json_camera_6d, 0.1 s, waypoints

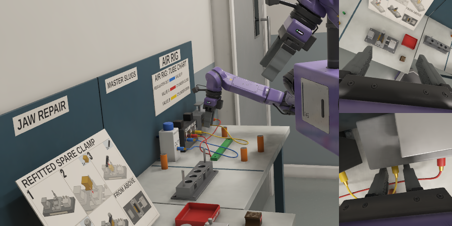R 171 45 2325, -14 94 31, 36 -25 90, 34. L 224 -102 1194, -52 78 34, 13 -32 94, 94. Base. Camera 653, -8 -97 -23
{"right": {"position": [0.171, 0.045, 2.325], "rotation": [-0.924, -0.235, 0.300, 0.356, -0.250, 0.900], "gripper": 0.034}, "left": {"position": [0.224, -0.102, 1.194], "rotation": [-0.843, -0.533, -0.071, 0.126, -0.324, 0.938], "gripper": 0.094}, "base": [0.000, 0.000, 0.000]}

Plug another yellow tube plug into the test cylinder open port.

{"right": {"position": [0.169, 0.036, 2.322], "rotation": [-0.925, -0.230, 0.304, 0.358, -0.250, 0.900], "gripper": 0.034}, "left": {"position": [0.227, -0.102, 1.192], "rotation": [-0.842, -0.535, -0.072, 0.126, -0.325, 0.937], "gripper": 0.094}, "base": [0.000, 0.000, -0.001]}
